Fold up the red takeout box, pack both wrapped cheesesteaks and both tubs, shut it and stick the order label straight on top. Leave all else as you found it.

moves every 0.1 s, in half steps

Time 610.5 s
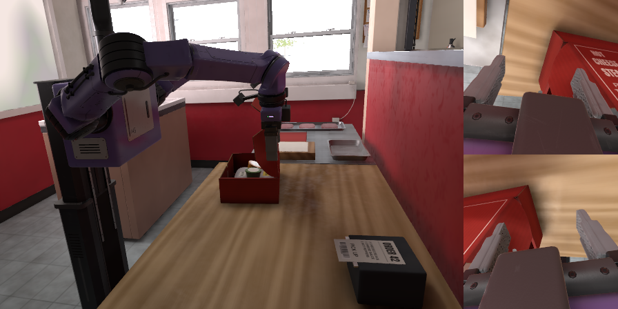C517 R525561462504598520480521404094e449498411 L541561568498598479490479403094e468499618

hold
hold
hold
hold
R500500497
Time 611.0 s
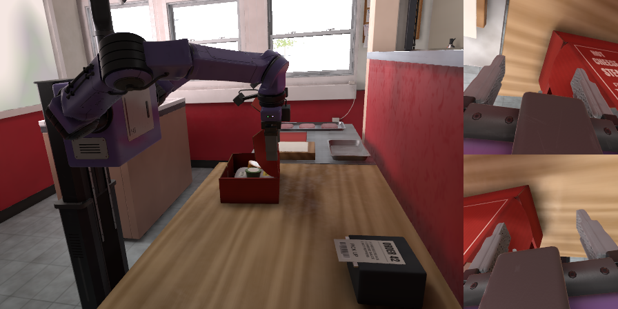C517 R525561462504598520480521404094e449498411 L541560568498598479490479403094e468499618

R500500497
hold
hold
hold
R492500509 L491500492
R487502522 L483500483e497502505
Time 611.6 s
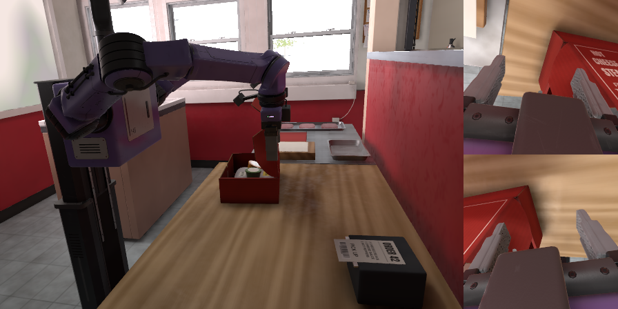C517 R525561462504598520480521404094e449498411 L541561568498598479490479403094e468499618

R490500532 L481500474
R497500534 L487500469
R503500534 L493500467
R506500532 L496500467
R505502522 L498502476
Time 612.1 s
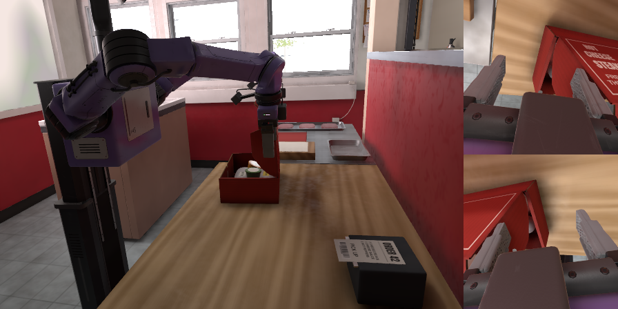C517 R524561469504598520480521404093e451496414 L538560561498598479490479403093e468498617

hold
R501502507 L499502493500500500500
hold
hold
hold
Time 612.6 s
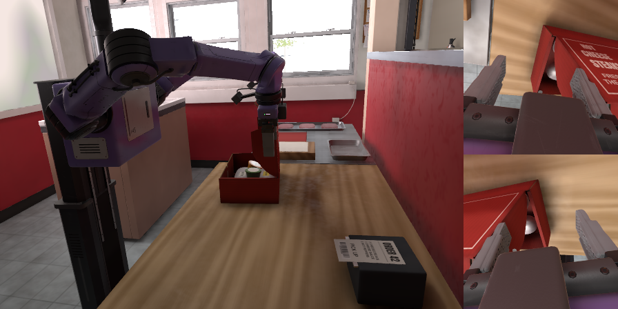C517 R524561470504598520480521404092e451496415 L538560560498598480490479403092e469498616

R488506508500500497500 L486506496499500496500
R474510509500500494500 L473510499498500494500
R458516512499500493500 L457518502499500493500
R449522514499500493500e473496471 L449524504499502493500e467518544
R448528516498498491500e474500472 L447530503498502491500
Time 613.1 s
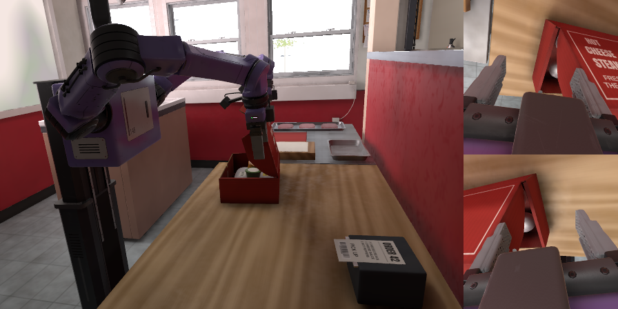C517 R516563471510598519480521404092e447494411 L530563562504598479489479403092e463499623

R450534516498498491500 L450534503498502491500
R455538515499498493500 L452538502499500493500
R455542515499500493500 L454542502499500493500
R459546514499500493500 L457548502498500494500
R463550513499498493500 L462550501498502494500
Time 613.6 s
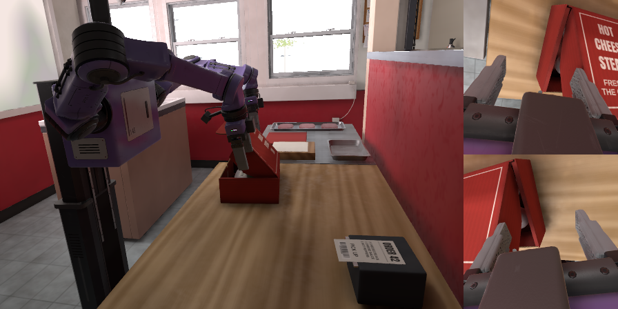C517 R505571473518597518482521404091e441494405 L519571563512597477488479403092e454506633

R468554512499498493500e497510490 L466554500499502493500
R472556510499500493500e502512493 L470556499499500493500
R477558509499500493500e506514495 L475560498498500491500
R481558508499500493500 L479556497496500493500
R488540508 L488540495499500496500
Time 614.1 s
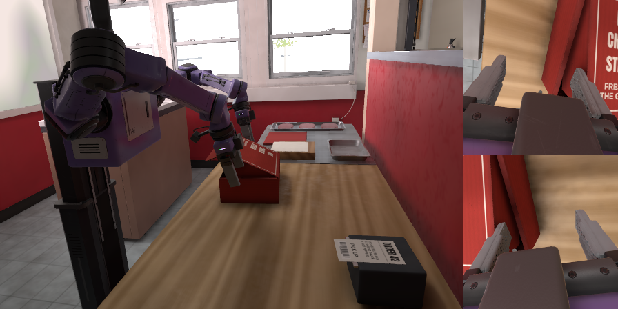C517 R499583474525595518484522404092e440496403 L513583564518595476485478403092e449514639

R497520505499500498500
hold
R501504504 L500504494
hold
R501502502 L502502499
R497498490500500503500 L503494510
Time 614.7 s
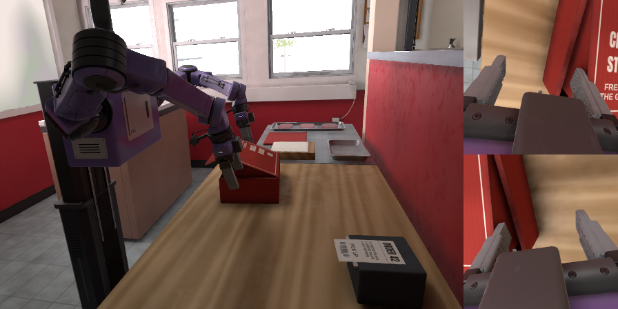C517 R499584474525595517485522404093e440497403 L513584564519595476485478404093e448515639

R491488477497500505500 L505480525
R473470478490498513500 L508442525
R454448489484498524500 L512412514505500503500
R439436499479496531500e492452528 L529412497515502511500e540430464
R432432503477496532500e493450532 L550432481526502518500
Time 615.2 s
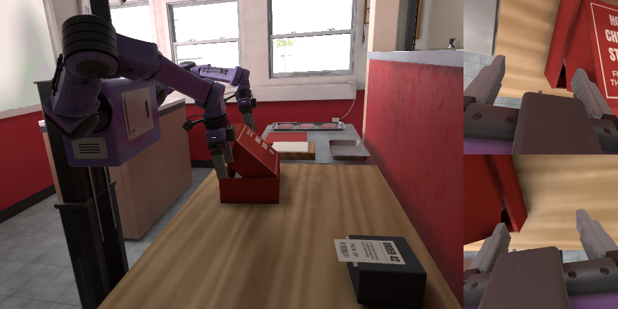C517 R490574471511599507484509402094e437491404 L516569568514597481485483402094e448511638

R420442508482496526500e481454524 L565456468531502524500
R408452515489498518500e470458515 L566470457531504521500
R398462529493500511500e465464508 L544486444523504517500
R401470544 L520498434513502510500
R432480571 L500508429
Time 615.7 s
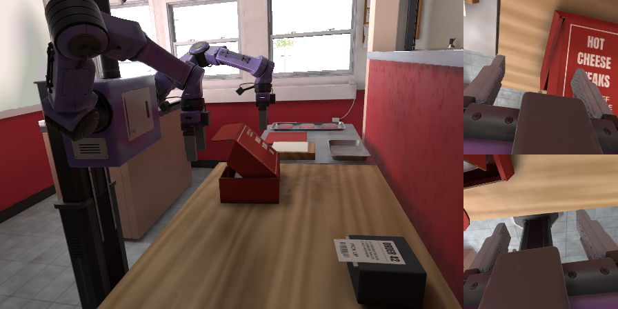C517 R469565477500600500484500401094e431481408 L527565555500600500485499401094e467493615

R470488594e534466568 L491514434503500500500
R504496610e558474590 L494512455
R519500615e562482597
R525502616e560490601
R523500617e554498601
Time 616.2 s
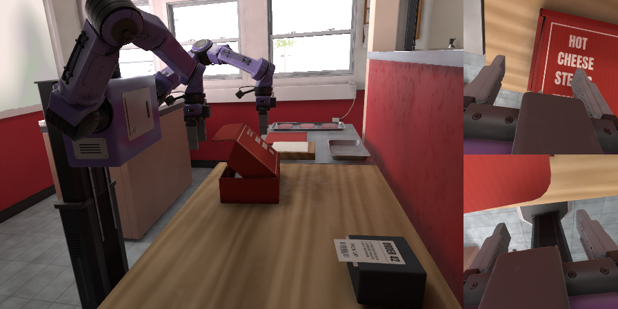C517 R470564502499600499484499401094e441475428 L527566548499600501485500401094e471491607

R522500615e546504600
R521500608e538508594
R515500574
R507500536
hold
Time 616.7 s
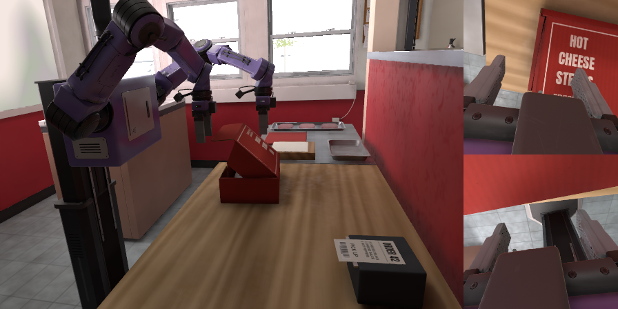C517 R473564520499600499484499401094e448476446 L527566548500600500485500401094e471491608

hold
hold
hold
hold
R501500502 L501502502
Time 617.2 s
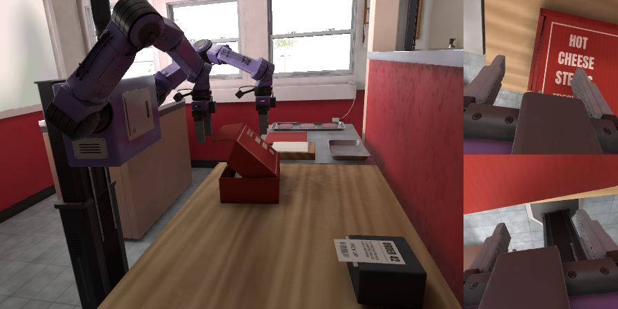C517 R473564520500600500484500401094e448476446 L526566548500600500485500401094e471491608

R501500502 L501502502
R501500502
hold
hold
hold
hold
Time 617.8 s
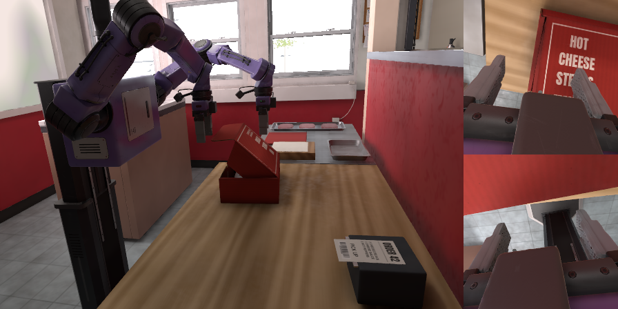C517 R473564520500600500484500401094e448476447 L527567549500600500485500401094e471492608

R523494496 L490508501
R543490492 L480516504
R546492492 L480518504
R532500494 L487514503
R516520497 L491508502
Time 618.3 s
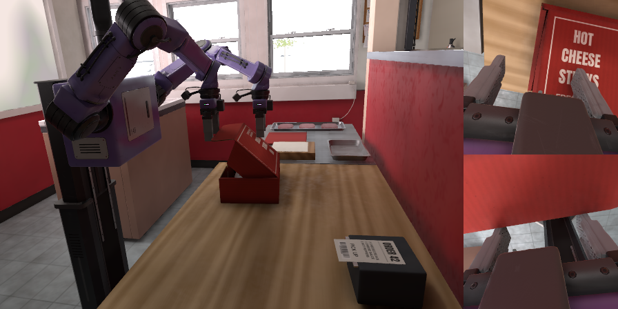C517 R480563519499600500484500401094e450478446 L524569549500600500485500401094e470492609

R509540498e518518503 L491508502
R509562498e524526506 L486514502
R512574498e527532511 L483520504
R519572497 L483522504
R527560495 L486520502
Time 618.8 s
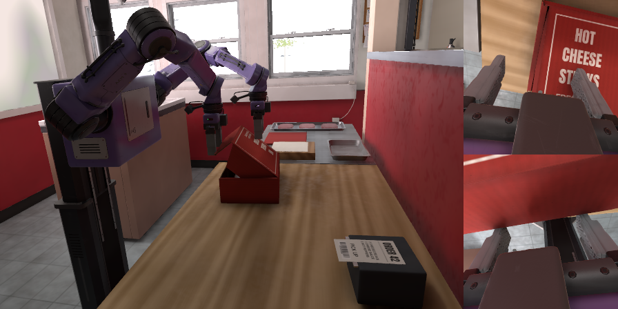C517 R482576518499600500485500401094e455484448 L522571549501600499486499401094e469492611

R532548494 L488518502
R535540494 L488516502
R532532494 L490516503
R529522494 L491516502e504510505
R520512496 L490518503
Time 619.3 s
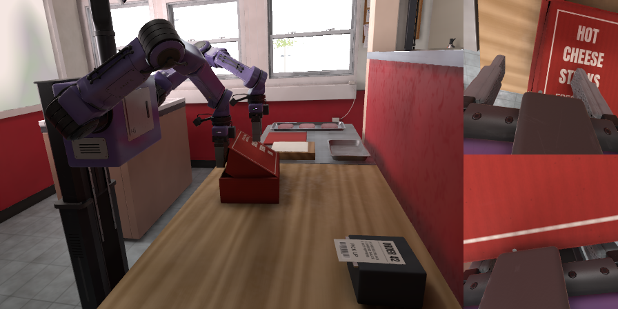C517 R488586517499600500485500401094e459489451 L520573550500600499486499401094e469493612

R514504498 L487522503
L487524503
L488526502
R497496500 L491524502
R493496501 L491524502
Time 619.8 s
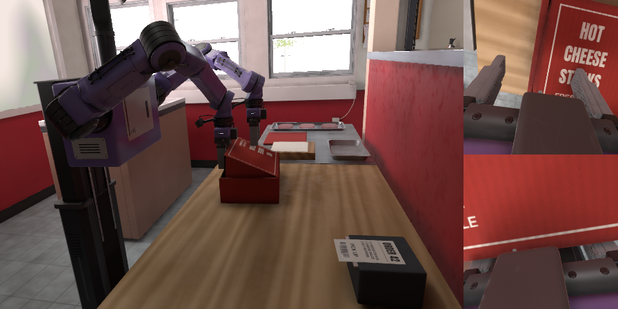C517 R489587517499600500485499401094e460490451 L518577550500600499485499401094e470495613

R484494503e495492494 L491526502
R476488502 L491526502
R471470496 L491528502
R469450485 L493530501
R488436455e468466446 L494532502
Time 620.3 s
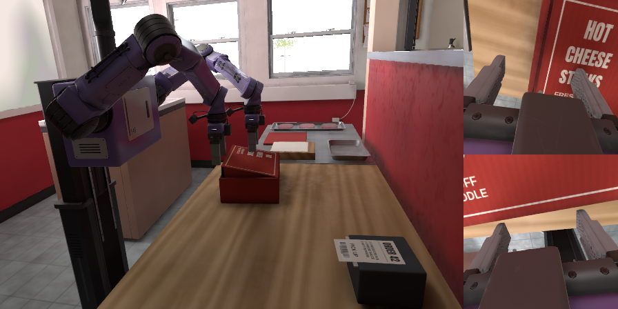C517 R484581517500600500485500401094e457485449 L516583550500600500485500401094e471496613

R510428426e465474422 L496532501
R529426407e463482410 L497532500
R534426401e459486414 L500530500
R531434395e456490417 L500520500
R530442390e454496418 L501504502
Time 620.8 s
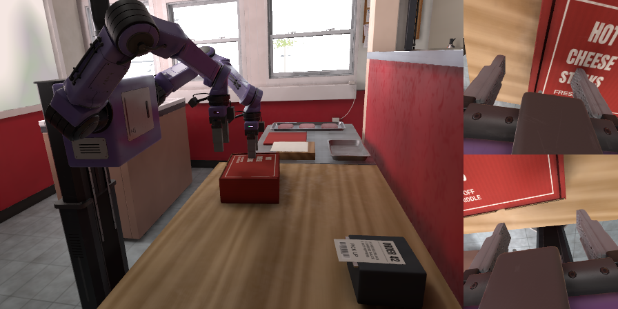C517 R489565497500600500484500401094e448481429 L516589550500600499485499401094e472498613

R527458383e456504420 L502466506e491492508
R527470377e454512421 L509428513e476480515
R522478374e454518424 L521406534e467478526
R519482374e453522429 L534414558e466488531
R518484372e453524435 L545430577
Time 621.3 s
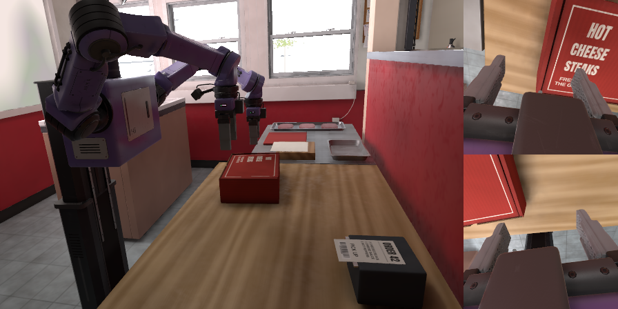C517 R495557469500600501484501401094e437484411 L519575556500600500485500401094e467495617

R518486382e458524444 L551444582
R512492419 L536466558
R506498461 L518484527
R501500489 L502498506
hold
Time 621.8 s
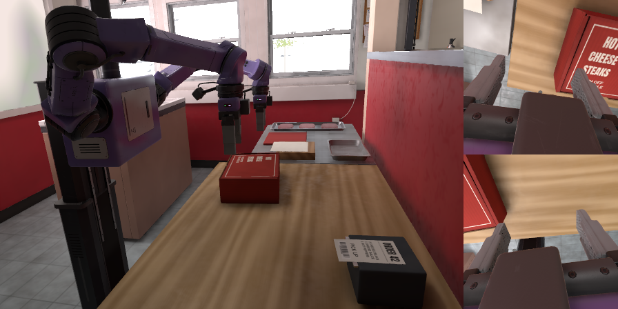C517 R498555453500600500484500401094e431487403 L525567567500600500485500401094e463496621

hold
hold
hold
hold
L499500498
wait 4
R501504502504502499500
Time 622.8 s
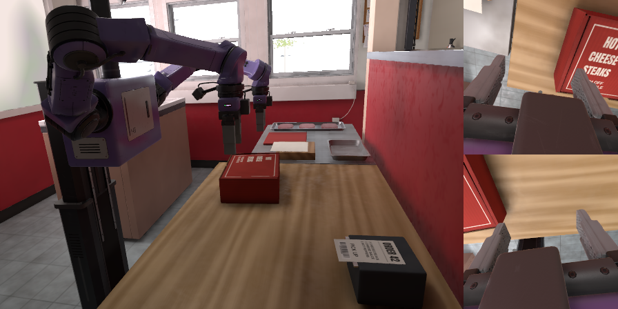C517 R498555453500600500484500401094e432487403 L525568567500600500485500401094e463496621

R505508506509504498500
R509516511516508497500e496508493
R516522515523512496500e495508491
R523526517529518494500e494512487
R531528521533522490500e493518482
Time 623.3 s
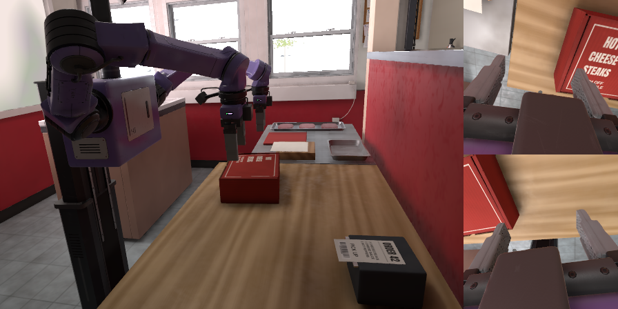C517 R500559456502599514477514404094e431489401 L525568567500600500485500401094e463496621

R538532520538526486500e492520481
R548530517543530482500e489522478
R557528509546534480500e488526476
R567526498546540477500e486528475
R574524485545544472500e484530475
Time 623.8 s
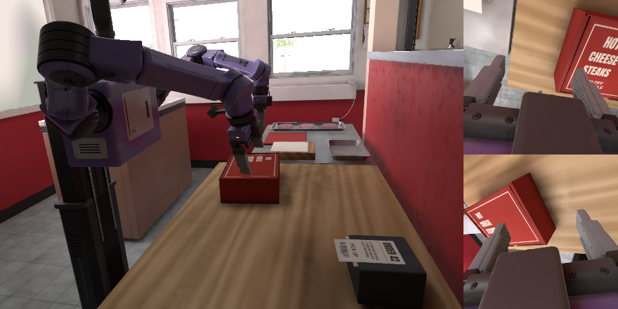C517 R512566459522588543459548422094e429494397 L525568567500600500485500401094e463496621

R578520468542548467500e481530474
R578520447538552465500e480534473
R575518428534556463500e478534474
R567520409530558464500e479534476
R559520393524560464500
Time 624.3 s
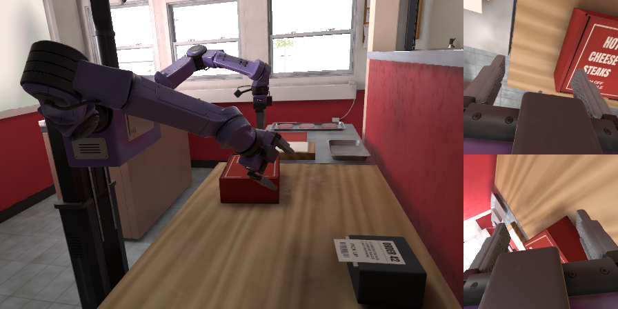C517 R530571447562562549452579462094e425502391 L525568567500600500485500401094e463496621

R545522380518562466500
R530524372514562467500
R514526368509560471500e477530483
R499526369506556474500e477532483
R488526374503552479500
